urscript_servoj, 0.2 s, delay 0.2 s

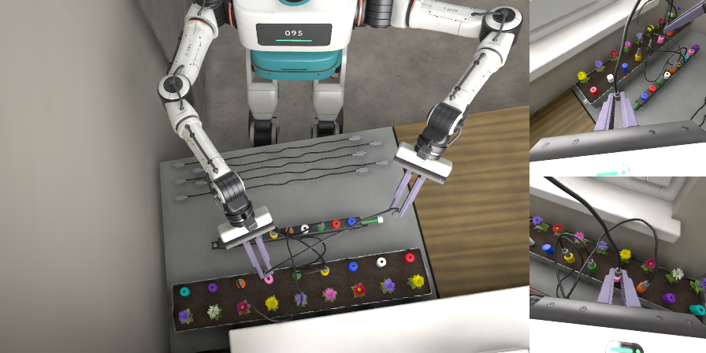R joints 96 14 -93 50 87 -49 13, 770 -54 932, 63 32 -71, 45 -90 0, 14. L joints 124 64 -117 103 94 -47 15, 603 281 967, 64 -29 -71, -41 -91 -1, 14. Torso joints 242. Base. Camera 919 28 2081, -33 -8 -94, -5 100 -6
servoj([1.6803, 0.2416, -1.6196, 0.8728, 1.5120, -0.8547, 0.2253]) # right
rq_move(227) # right
servoj([2.1634, 1.1187, -2.0505, 1.7940, 1.6343, -0.8134, 0.2647]) # left
rq_move(227) # left
set_torso([0.242])
set_base([0.000, 0.000, 0.0000])

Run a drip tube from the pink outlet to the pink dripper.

servoj([1.6643, 0.2170, -1.6198, 0.8310, 1.5123, -0.8391, 0.2052]) # right
rq_move(255) # right
servoj([2.1479, 1.1000, -2.0411, 1.7610, 1.6479, -0.8083, 0.2532]) # left
rq_move(255) # left
set_base([0.000, 0.000, 0.0003])
